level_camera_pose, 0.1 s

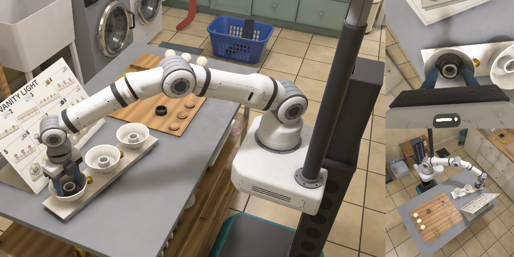R -374 938 831, 0 100 0, 58 0 81, 59. Base. Camera 1015, 1 64 77, 100 -2 0
R407734458500600500558500581059 B500500500

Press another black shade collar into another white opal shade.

R407728458500600500558500581059
